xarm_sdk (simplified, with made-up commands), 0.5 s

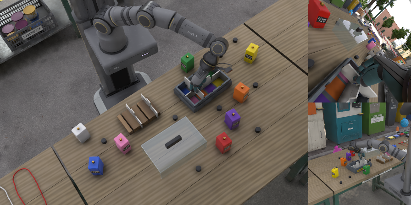R 534 196 72, -5 -6 -100, 19 -98 5, 0, tips 13 33 104, 20 46 105, 6 46 105. Base. Camera 1204 -217 1285, -50 16 -85, 46 88 -10
arm.set_servo_cartesian([534.3, 196.2, 72.2, 177.3, 3.6, 11.0])
arm.set_gripper_position(2)
arm.move_thumb(12.8, 32.8, 104.1)
arm.move_index(19.7, 45.6, 105.4)
arm.move_middle(5.9, 45.6, 105.0)
base.move(0.0, 0.0, 0.0)

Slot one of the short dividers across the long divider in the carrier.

arm.set_servo_cartesian([534.6, 196.2, 43.3, 177.3, 3.5, 11.1])
arm.set_gripper_position(0)
arm.move_thumb(13.7, 40.4, 101.3)
arm.move_index(19.2, 41.9, 103.9)
arm.move_middle(5.4, 42.8, 103.8)
